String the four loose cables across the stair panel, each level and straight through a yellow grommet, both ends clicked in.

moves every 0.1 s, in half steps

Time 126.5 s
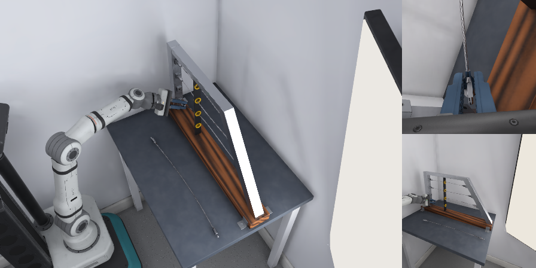C551 R480804540587542525479577440012e375767451

R504454491522500511500
R504456493526502514500
R506456493529502517500
R503460495531502517500
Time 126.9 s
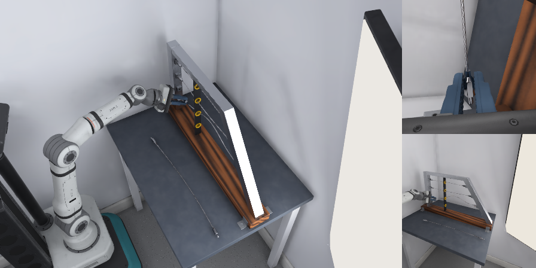C551 R481795539583546532471584454012e374767448

R502464498531500517500
R500470498529500517500
R500474498526502514500
R501478496520502511500
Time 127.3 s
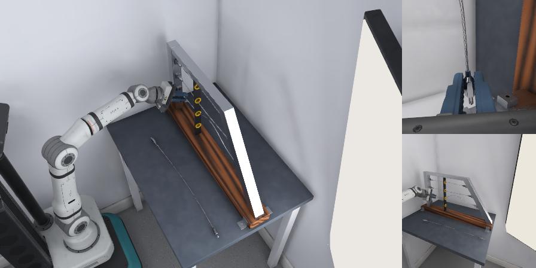C551 R481789539578547541461588472012e374766446

hold
hold
R500498498500500500500
hold
